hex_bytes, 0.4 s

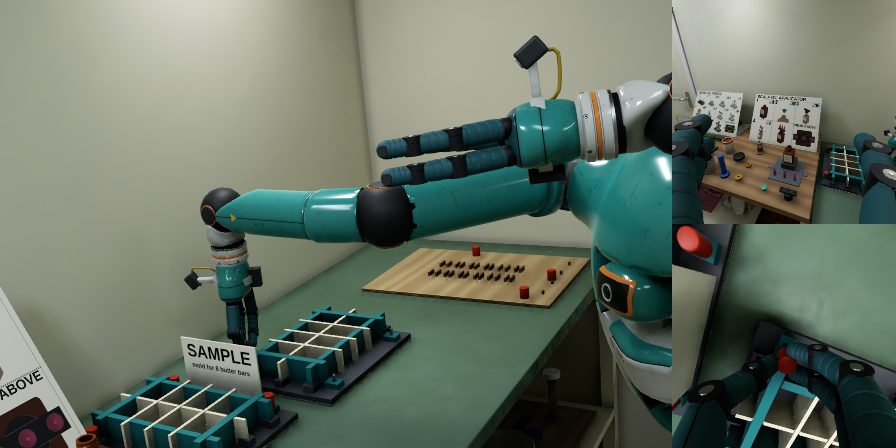R -217 526 1290, 0 100 3, 11 -3 99, 5, tips 0 -12 144, 12 10 146, -12 10 146. L 51 134 734, -98 7 21, 21 8 97, 126, tips 0 75 145, 12 -74 147, -12 -74 147. Base. Camera 1394, -3 25 97, 99 11 0

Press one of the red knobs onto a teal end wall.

8037F986E7A47FE800FFF800800800800800800800800800800800800800800800000800800800800800800800800800800800800
